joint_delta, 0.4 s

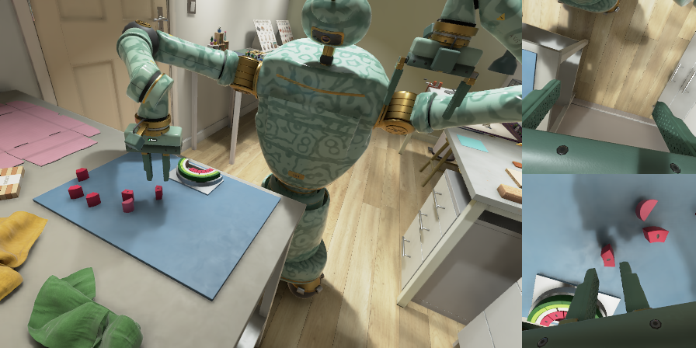R joints 134 54 -114 106 -108 99 -10, 549 -281 832, 0 0 -100, 47 -88 0, 26. L joints 151 53 -72 121 -104 154 -161, 344 226 1077, 0 0 -100, 0 100 0, 110. Torso joints 126. Base. Camera 977 78 1218, -81 -21 -55, -34 93 15

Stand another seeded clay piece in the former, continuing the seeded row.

R475501498502490475515500 B500500500
